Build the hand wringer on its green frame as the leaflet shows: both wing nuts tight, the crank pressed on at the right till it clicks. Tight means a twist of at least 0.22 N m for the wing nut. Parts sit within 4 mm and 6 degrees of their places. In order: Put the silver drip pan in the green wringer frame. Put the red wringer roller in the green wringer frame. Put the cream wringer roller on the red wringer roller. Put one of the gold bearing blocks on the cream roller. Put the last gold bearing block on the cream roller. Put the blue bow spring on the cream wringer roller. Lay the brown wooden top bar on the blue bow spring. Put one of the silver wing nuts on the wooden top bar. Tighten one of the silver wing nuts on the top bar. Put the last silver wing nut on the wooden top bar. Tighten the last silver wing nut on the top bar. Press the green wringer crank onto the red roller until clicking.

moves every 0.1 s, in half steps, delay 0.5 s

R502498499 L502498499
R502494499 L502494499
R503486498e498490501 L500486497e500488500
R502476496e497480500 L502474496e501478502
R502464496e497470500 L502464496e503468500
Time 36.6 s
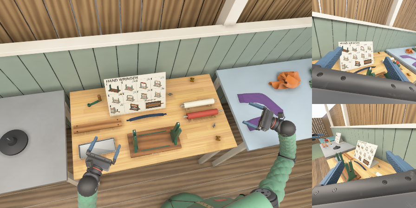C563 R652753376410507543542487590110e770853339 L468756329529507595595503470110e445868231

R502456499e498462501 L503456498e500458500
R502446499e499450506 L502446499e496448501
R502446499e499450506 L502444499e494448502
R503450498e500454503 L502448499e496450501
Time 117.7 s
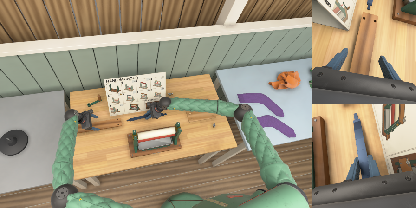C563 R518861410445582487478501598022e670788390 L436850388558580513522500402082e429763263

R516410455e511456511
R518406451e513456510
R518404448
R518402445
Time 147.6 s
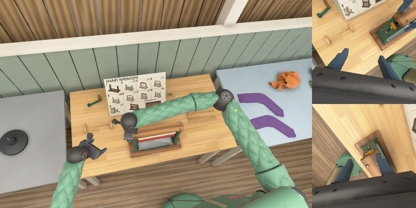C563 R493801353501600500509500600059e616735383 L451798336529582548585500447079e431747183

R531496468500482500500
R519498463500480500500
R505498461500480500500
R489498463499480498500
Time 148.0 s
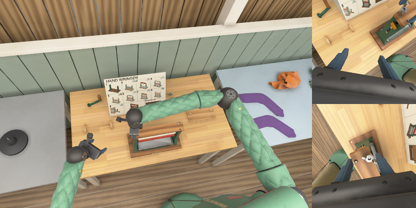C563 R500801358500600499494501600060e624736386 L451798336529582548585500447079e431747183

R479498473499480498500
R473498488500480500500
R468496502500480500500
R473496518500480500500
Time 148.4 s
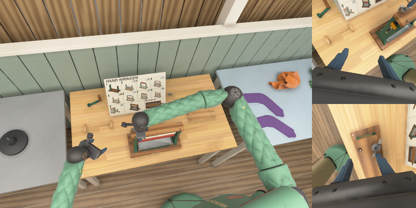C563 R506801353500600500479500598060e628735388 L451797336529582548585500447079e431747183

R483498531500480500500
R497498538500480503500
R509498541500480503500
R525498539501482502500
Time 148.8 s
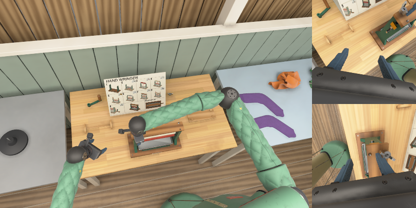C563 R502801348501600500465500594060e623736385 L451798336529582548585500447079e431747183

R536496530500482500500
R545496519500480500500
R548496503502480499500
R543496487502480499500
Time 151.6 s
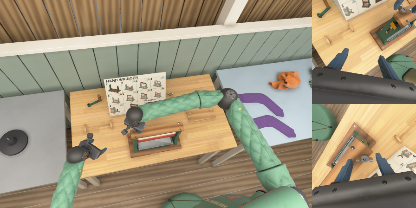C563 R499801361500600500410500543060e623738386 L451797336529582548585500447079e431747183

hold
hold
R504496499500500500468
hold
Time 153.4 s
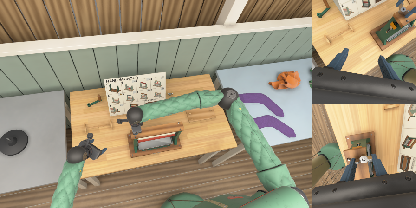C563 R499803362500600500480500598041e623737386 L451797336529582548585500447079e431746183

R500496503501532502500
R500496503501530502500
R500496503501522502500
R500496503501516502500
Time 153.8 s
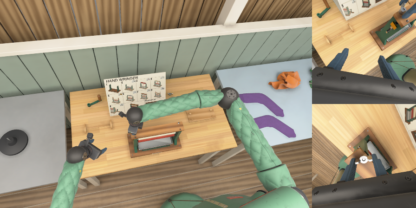C563 R499803361501600500527500596041e623736386 L451798336529582548585500447079e431746183

R501496504501512502500
R503496498500498500500
hold
hold
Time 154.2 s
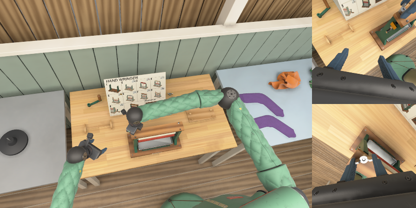C563 R499803361501600500547500588041e623736386 L451797336529582548585500447079e431746183

hold
hold
R502496499500516500500
R502496499500530500500
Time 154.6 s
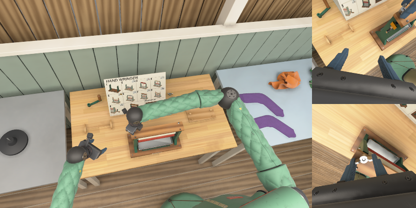C563 R499803361501600500552500585041e623736386 L451798336529582548585500447079e431746183

R502496499500524500500
hold
hold
R504496499501502502521
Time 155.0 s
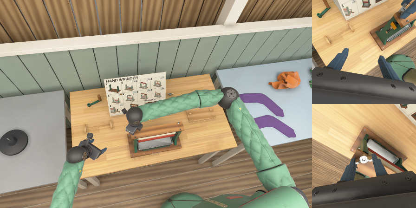C563 R499803361501600500552500585041e623736386 L451798336529582548585500447079e431746183

hold
R504496499500502500500
hold
R502494499
R502476499
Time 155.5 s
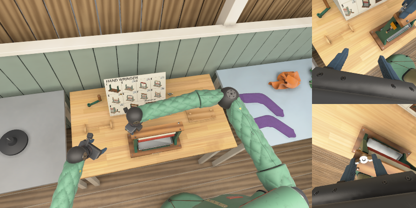C563 R499803361501600499562500578041e623735386 L451797336529582548585500447079e431746183

R503450498500502500504
R504422499500504500500
R511410507498508501500
R529432538497512500500
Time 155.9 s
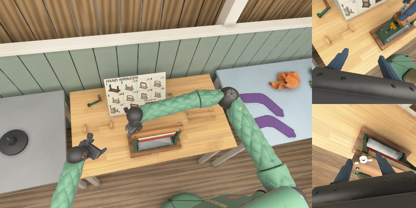C563 R499803361501600499563500578062e623735386 L451798336529582548585500447079e431746183

R551464569497514500500
R563486588497514500500
R567494593497514500500
R566498588497514500500
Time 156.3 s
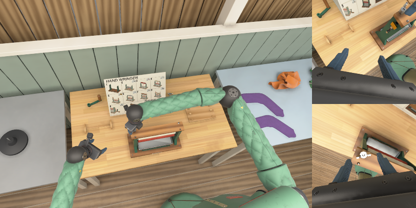C563 R499794361501600499564500577066e624730386 L451798336529582548585500447079e431746183

R564498587497514500500
R563496588497514500500
R563498588499514498500
R564498589499514498500
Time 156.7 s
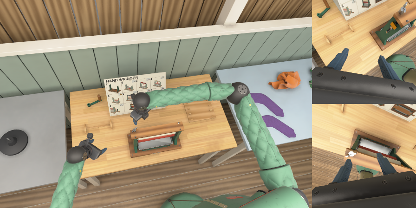C563 R508784374500600498571501570066e635726389 L451797336529582548585500447079e431746183

R565498591497514500500
R566498588497514500500
R568496591499514498500
R565496591499514498500
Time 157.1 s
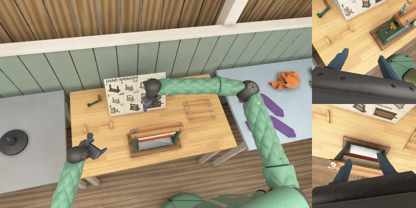C563 R522784394500600495578503562066e649728393 L451797336529582548585500447079e431746182

R564496589499514498500
R564498589497514500500
R564498589497514500500
R568502591498514497500
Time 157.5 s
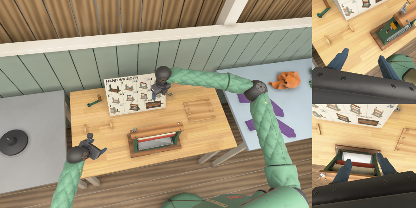C563 R536785413500600493585504553066e661730395 L451798336529583548585500447079e431746183

R563510585498514497500
R562528584499518498500
R556546576499518498500
R547568565498518497500
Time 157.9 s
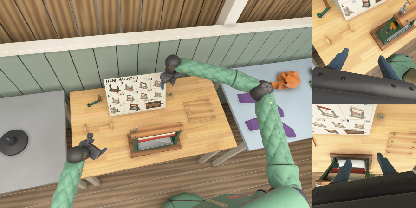C563 R549784433500600491590504544066e670731396 L451797336529582548585500447079e431746182

R535582549496518498500
R523598530499518498500e471550502
R515604516499516498500
R508606504499514498500
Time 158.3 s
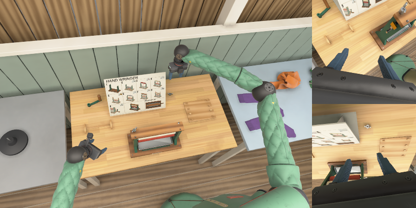C563 R562788452500599489594503534066e674733396 L451797336529583548585500447079e431746182

R504606499499514498500
R503608498499514498500
R502606496499514498500
R498600494499512498500
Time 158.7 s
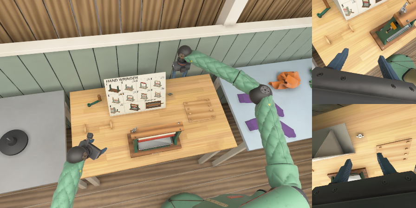C563 R570806463500599486598502520066e674742397 L451798336529583548585500447079e431747182

R492590493499508498500
R489566493499504498500
R489544493500502500500
R495522494
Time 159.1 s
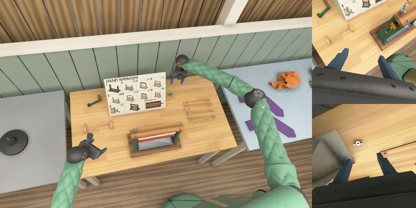C563 R571829464500599484600501510066e671754396 L451797336529582548585500447079e431747182

hold
hold
hold
R497512492500502500500
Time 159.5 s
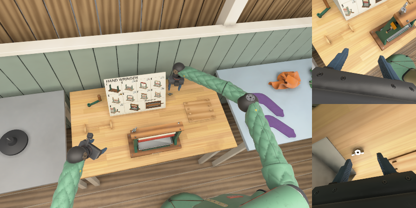C563 R569849463501598482600500503066e666765395 L451798336529583548585500447079e431747182

R490528487500504500500
R487534487
R488532491501502502500
R489526493
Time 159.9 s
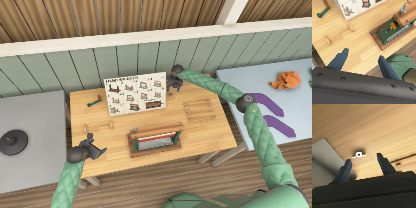C563 R569852463501598482600500503066e665766395 L451797336529582548585500447079e431747182

R494520492
R498510494
hold
hold
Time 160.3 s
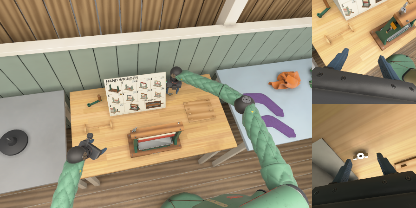C563 R566857461500598482600500501066e663769394 L451798336529582548585500447079e431747182

R502496499500500500460
hold
hold
hold
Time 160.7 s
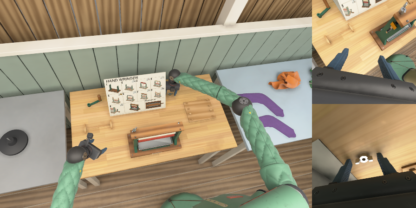C563 R565862460500598483600500501066e661772393 L451798336529583548585500447079e431747182

hold
hold
hold
hold
R518480501
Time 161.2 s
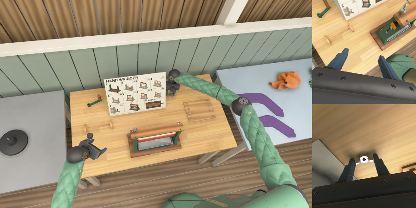C563 R564862460500598482600500501041e660772393 L451798336529582548585500447079e431747182

R534460502
R544440491500498500500
R540428474500496500500
R528420451500494500500
R513420429500492500500
R501422416499490498500
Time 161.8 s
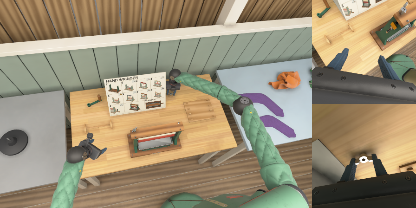C563 R567860461500599483600500500041e662771393 L451798336530582548585500447079e431747182

R496426410497490500500
R493430406497490500500
R493432406498490501500e516466501
R495434405498490501500
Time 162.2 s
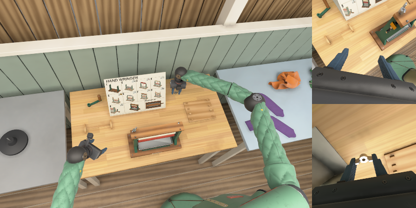C563 R573846453500599484600500504041e676763396 L451797336529582548585500447079e431747182

R495434402499490498500
R494438404499490498500
R494434404497490500500
R494434404498490501500
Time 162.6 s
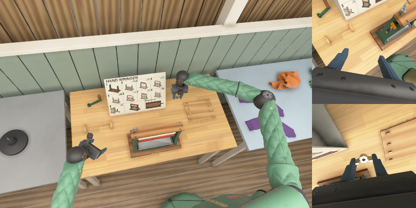C563 R572831434502599484599500511041e686755396 L451798336529582548585500447079e431747182

R494436404498490501500
R494434401499490498500
R495434402499490498500e483466501
R495438408497490500500e480468500
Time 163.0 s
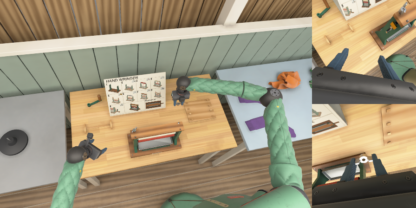C563 R570817414503599484598500518041e691747396 L451798336529582548585500447079e431746182

R494442414497492500500
R495462435500494500500
R500482457500496500500
R501496479
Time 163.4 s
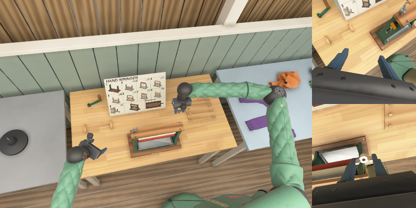C563 R569804394504599484597500525041e693740395 L451797336529582548585500447079e431746183

hold
hold
hold
R504508495
